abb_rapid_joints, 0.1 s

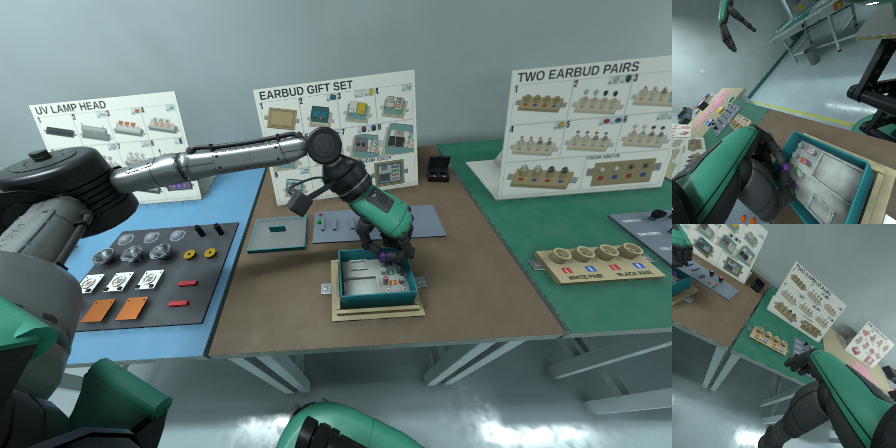R joints 92 135 -57 132 119 -68 -10, 302 -422 235, 0 0 -100, 98 21 0, 96, tips 15 -12 123, 21 106 124, 4 106 125, -13 107 122, -28 104 102. L joints 94 55 -86 115 113 -59 -45, 420 60 78, -2 -7 -100, 12 99 -7, 2, tips 17 -34 106, 18 -58 108, 7 -43 71, -10 -41 63, -21 -40 57. Torso joints 180. Base. Camera 170 32 425, 62 30 -72, 36 -93 -8
T_ROB_R: MoveAbsJ [92.1,134.6,-56.9,132.4,119.4,-67.5,-10.1], vmax, fine, tool0;
T_ROB_R: g_MoveTo 96.0;
T_ROB_R: Set_thumb [15.1,-12.1,123.1];
T_ROB_R: Set_index [21.1,105.7,124.2];
T_ROB_R: Set_middle [4.0,106.4,125.3];
T_ROB_R: Set_ring [-12.5,106.8,121.6];
T_ROB_R: Set_little [-28.1,104.4,102.2];
T_ROB_L: MoveAbsJ [94.0,54.8,-85.7,114.6,113.4,-58.8,-45.4], vmax, fine, tool0;
T_ROB_L: g_MoveTo 1.7;
T_ROB_L: Set_thumb [17.3,-33.7,106.1];
T_ROB_L: Set_index [18.4,-57.6,107.9];
T_ROB_L: Set_middle [6.7,-43.2,70.9];
T_ROB_L: Set_ring [-9.9,-40.6,62.9];
T_ROB_L: Set_little [-21.4,-39.9,56.6];
Set_torso [180.3];
Set_base [0.0,0.0,0.0];

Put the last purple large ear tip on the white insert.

T_ROB_R: MoveAbsJ [92.1,134.7,-57.1,132.5,119.4,-67.4,-10.1], vmax, fine, tool0;
T_ROB_R: Set_thumb [14.9,-12.0,123.1];
T_ROB_R: Set_index [21.1,105.6,124.3];
T_ROB_R: Set_middle [3.9,106.3,125.3];
T_ROB_R: Set_ring [-12.6,106.7,121.6];
T_ROB_R: Set_little [-28.2,104.3,102.2];
T_ROB_L: MoveAbsJ [94.1,55.1,-87.8,115.2,112.5,-56.2,-45.5], vmax, fine, tool0;
T_ROB_L: g_MoveTo 0.7;
T_ROB_L: Set_thumb [17.3,-34.4,105.4];
T_ROB_L: Set_index [18.5,-56.2,107.3];
T_ROB_L: Set_middle [6.7,-43.2,70.8];
T_ROB_L: Set_ring [-10.0,-40.6,62.7];
T_ROB_L: Set_little [-21.1,-40.0,56.6];
Set_base [0.3,0.0,0.0];
